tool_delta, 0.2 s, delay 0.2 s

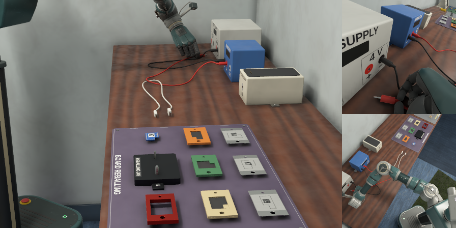R 97 536 2025, 38 92 9, 27 -2 -96, 0, tips 17 39 107, 19 55 108, 6 45 63, -10 41 57, -22 41 52. Base. Camera 536, 0 35 94, 100 0 0

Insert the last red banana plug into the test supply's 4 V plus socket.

R497491501496502512500t501502499i500499499m500499503r500501501l500499501 B500500500
